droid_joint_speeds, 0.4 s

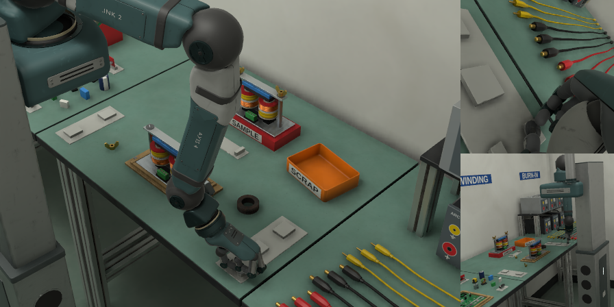R joints 64 93 104 -54 0, 244 -335 6, 0 1 -100, 44 -90 -1, 6, tips 18 31 106, 18 61 108, 6 44 70. Torso joints 935. Base. Camera -419 -1095 1136, 50 60 -62, 76 -65 -1

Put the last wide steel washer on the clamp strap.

[-0.03, -0.17, 0.22, -0.05, 0.00, 0.98, 0.000, 0.000, 0.000, 0.000, 0.000, 0.000, 0.000, 0.000, -0.004, 0.000, 0.000, 0.000, 0.000]
